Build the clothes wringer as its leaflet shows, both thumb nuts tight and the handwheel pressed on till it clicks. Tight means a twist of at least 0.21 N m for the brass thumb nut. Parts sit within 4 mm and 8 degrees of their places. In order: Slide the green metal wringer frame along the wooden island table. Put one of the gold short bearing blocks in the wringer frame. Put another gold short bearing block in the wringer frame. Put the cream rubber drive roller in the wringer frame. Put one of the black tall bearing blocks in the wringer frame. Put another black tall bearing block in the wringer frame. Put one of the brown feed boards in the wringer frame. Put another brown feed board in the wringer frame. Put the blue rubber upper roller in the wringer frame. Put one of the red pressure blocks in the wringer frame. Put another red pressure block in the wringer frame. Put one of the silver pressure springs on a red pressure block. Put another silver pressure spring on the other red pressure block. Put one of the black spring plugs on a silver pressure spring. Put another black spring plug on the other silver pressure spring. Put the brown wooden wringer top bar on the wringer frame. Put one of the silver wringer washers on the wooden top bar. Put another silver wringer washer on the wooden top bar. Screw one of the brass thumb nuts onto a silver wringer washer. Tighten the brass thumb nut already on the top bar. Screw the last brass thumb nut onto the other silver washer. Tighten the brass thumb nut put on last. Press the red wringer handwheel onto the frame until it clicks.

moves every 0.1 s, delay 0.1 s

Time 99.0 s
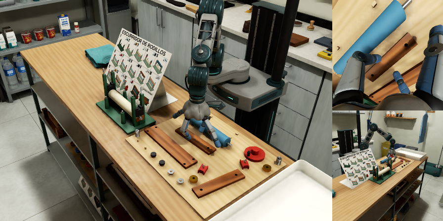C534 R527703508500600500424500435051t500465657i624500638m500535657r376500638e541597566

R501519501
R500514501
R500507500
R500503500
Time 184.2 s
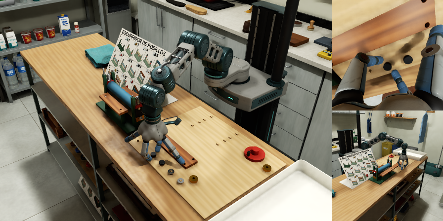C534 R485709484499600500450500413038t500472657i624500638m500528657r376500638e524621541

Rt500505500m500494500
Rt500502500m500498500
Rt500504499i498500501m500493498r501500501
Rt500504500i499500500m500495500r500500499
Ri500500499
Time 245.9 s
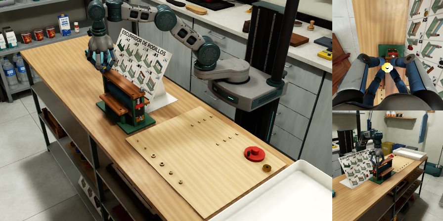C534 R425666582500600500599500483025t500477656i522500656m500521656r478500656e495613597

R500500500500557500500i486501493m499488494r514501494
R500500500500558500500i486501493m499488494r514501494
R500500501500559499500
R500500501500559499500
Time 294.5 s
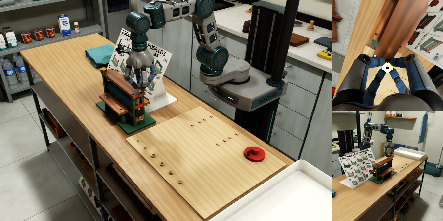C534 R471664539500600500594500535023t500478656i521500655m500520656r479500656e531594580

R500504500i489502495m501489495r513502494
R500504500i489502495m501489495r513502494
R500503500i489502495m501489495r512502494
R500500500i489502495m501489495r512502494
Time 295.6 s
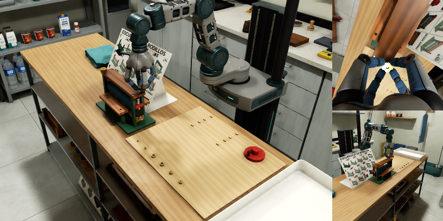C534 R472666539500600500594500535023t500478656i521500656m500520656r479500656e531594580

R500500500500520500500i487502494m501488494r514502493
R500500500500537500500i487502494m501488494r514502493
R500500500500552500500i487502494m501488494r514502493
R500500500500558500500i488502494m501488494r514502493
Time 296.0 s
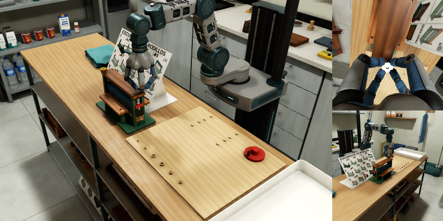C534 R472666539500600500600500504023t500478656i521500655m500520656r479500656e531594579

R500500500501558500500i488502494m501488494r514502493
R500500501501558500500i488502494m501488494r514502493
R500500501500559500500i488502494m501488494r514502493
R500500501500559500500i488502494m501488494r514502493
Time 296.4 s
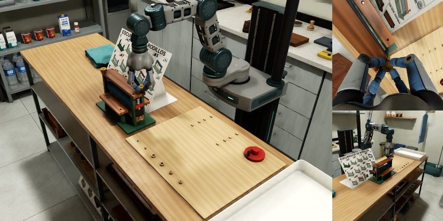C534 R471666539500600501569501428023t500478656i521500655m500520656r479500656e533594576

R500500501500558500500i488502495m501488494r514502493
R500500501500558500500i488502495m501488494r514502493
R500500501500558500500i488502494m501488494r514502493
R501501501500559500500i488502494m501487494r514502493
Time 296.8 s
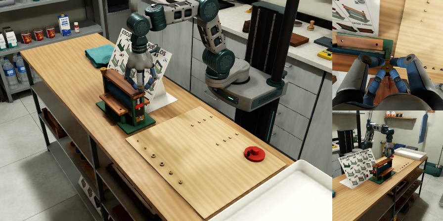C534 R471666539500600500489500401023t500478656i521500656m500520656r479500656e535595574

R501501501500559500500i487502494m501487494r514502493
R501500501500558500500i488502494m501487494r514502493e505503492
R501500501500558500500i488502494m501487494r514502493
R501500500500558500500i488502494m501487494r514502493
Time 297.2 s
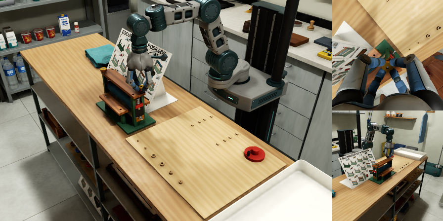C534 R471666539500600500417500444023t500478656i521500656m500520656r479500656e536596571

R501500500500558500500i488502494m501487493r514502493
R501500500500558500500i487503494m501487493r514502493
R501500500500559500500i487503494m501487493r514503493
R501500500500559501500i487503494m501487494r514503493
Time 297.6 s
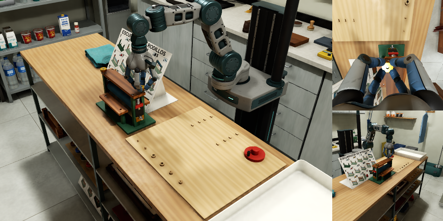C534 R471666539500600500403500526023t500478656i521500656m500520655r479500656e537597569

R501500500500558501500i487503494m501487494r514503493
R501500500500558500500i487503494m501487494r514503493
R501500500500558500500i487503494m501487493r514503493
R500500500500558500500i487503494m501487493r514503493
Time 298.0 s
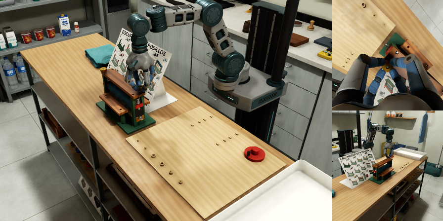C534 R471666539500600500458500591023t500478656i521500656m500520656r479500656e538598567

R500500500500558501500i487503494m501487493r514503493
R500500500500558501500i487503494m501487494r514503493
R500500500500552500500i487503494m501487494r514503493
R500500500500530500500i487503494m502487494r514503493
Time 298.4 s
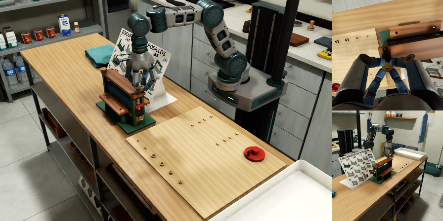C534 R471666539500600500541500591023t500478656i521500656m500520655r479500656e539598566

Ri487503494m502487494r514503493
R500500500500501500500i487503494m502487493r514503493
Ri487503494m502487493r513503493
Ri487503494m502487493r513503493
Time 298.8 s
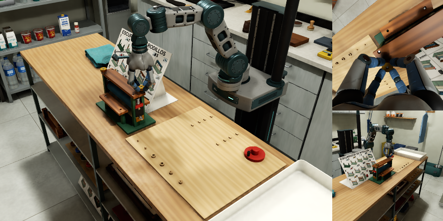C534 R472666539500600500564500577023t500478656i521500656m500520656r479500656e539599566

Rt500504498i492502496m501492496r509502496
R500500500500498500500t500501499i498500499m500498499r502500499
R500500500500495500500t500498500i502500500m500502500r498500500
R500501500500491500500t500497500i503500500m500503500r497500500
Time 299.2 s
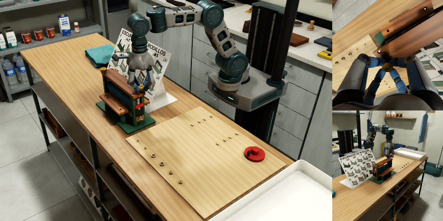C534 R472666539500600500562500578025t500477656i522500656m500521656r478500656e539599566

R500501500500485500500
R500500500500477500500
R500499500500467500500
R500500500500454500500
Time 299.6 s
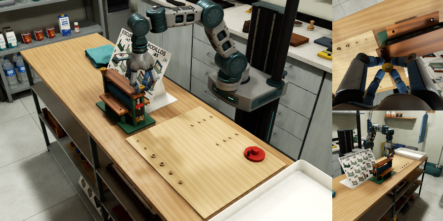C534 R471666539500600500538500592030t500475656i524500656m500524656r476500656e539598566

R500500500500444500500e500499501
R500500500500440500500t500499501i501500501m500502501r498500501
R500500500500440500500t500498501i503500501m500503501r497500501
R500500500500440500500t500498501m500503501r497500501
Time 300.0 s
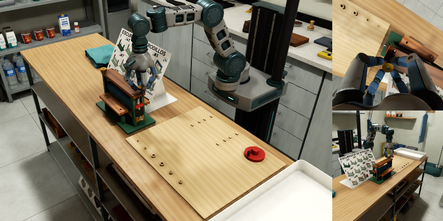C534 R472666539499600500459500591032t500474656i525500656m500525656r475500656e538598567

R500500500500439499500
R500499500500439500500t500499501m500502501r498500501
R500500501500440500500i501500501
R500500501501440500500
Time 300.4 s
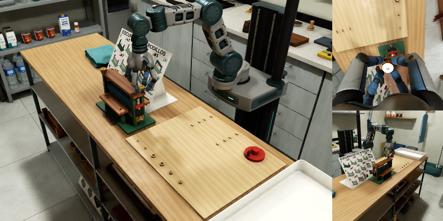C534 R472666539499600500403499525036t500472657i527500657m500527657r473500657e538596569

R500500500501439500500t500499500m500501500
R500500499500439499500
R500500500500440499500
R499500501500440500500
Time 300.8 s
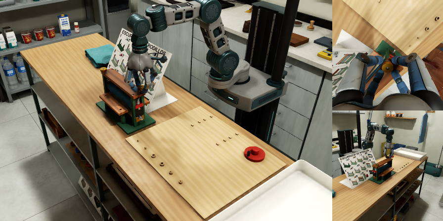C534 R472666539500600500420500440038t500471658i528500658m500528657r472500658e536595571

R500500500500440500500e498499503
R500500500500440500500
R500500499500439500500
R500500501501439500500
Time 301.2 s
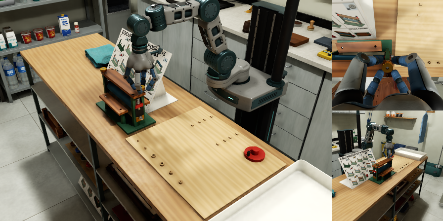C534 R472666539500600500497500400038t500471658i528500658m500528657r472500658e535595573

R500500501501440500500
R500499499500440500500
R500499500500440500500
R500500501500439500500
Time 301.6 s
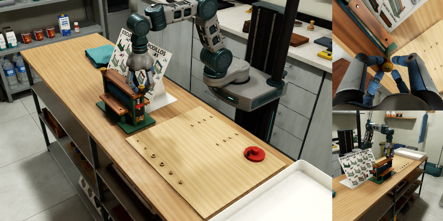C534 R471666539500600500576501435038t500471658i528500658m500528657r472500658e533594576

R500500500500439500500
R500500500500440499500e496500505
R500500500500447499500
R500500499500469500500
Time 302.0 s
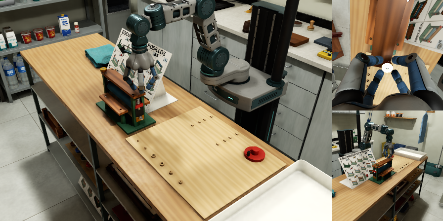C534 R471666539500600500598500518038t500471658i528500658m500528657r472500658e531594579

R500500500
hold
hold
R500500500500502500500t500505500i494500500m500496500r505500500
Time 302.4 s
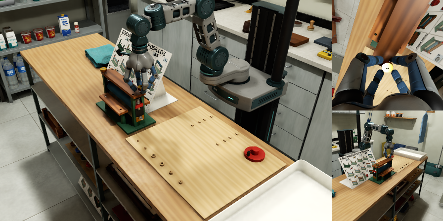C534 R471666539500600500594500535038t500471658i528500658m500528657r472500658e531594580

R500500500500504500500
R500500500500509500500t500505500i494500500m500496500r505500500
R500500500500514500500t500505500i494500500m500496500r505500500
R500500500500522500500t500505500i499500500m500496501r505500500
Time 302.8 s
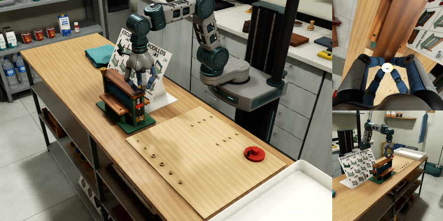C534 R471666539500600500597500526029t500476658i523500658m500524657r476500658e531594580

R500500500500530500500t500500499m500496500r500500499
R501500500500543500500t500502499i496500499m500499500r503500499
R500500501500554500500t500507497i489500495m500493496r509500496
R500500500500560500500t500511495i483500492m500487493r515500493
